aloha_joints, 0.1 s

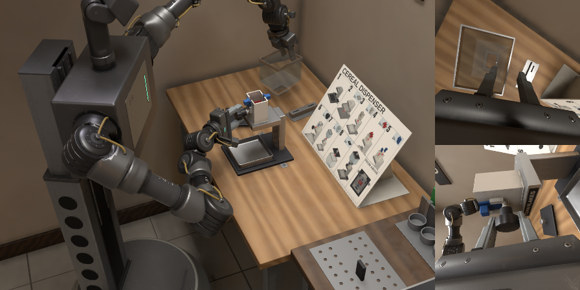R joints 52 -2 -108 109 43 -43 -64, 388 244 200, 50 86 -7, 9 -14 -99, 39. L joints 121 64 -131 87 -70 -5 -23, 533 621 207, 23 25 -94, 74 -68 1, 39. Torso joints 673. Base. Camera 598 -1283 1342, -14 76 -64, 99 15 -5
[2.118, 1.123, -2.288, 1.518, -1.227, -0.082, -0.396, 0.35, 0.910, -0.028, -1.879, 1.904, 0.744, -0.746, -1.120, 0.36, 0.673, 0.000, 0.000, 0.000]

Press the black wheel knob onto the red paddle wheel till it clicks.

[2.122, 1.127, -2.288, 1.522, -1.229, -0.084, -0.396, 0.35, 0.904, -0.029, -1.883, 1.913, 0.756, -0.749, -1.136, 0.61, 0.673, 0.000, 0.000, 0.000]
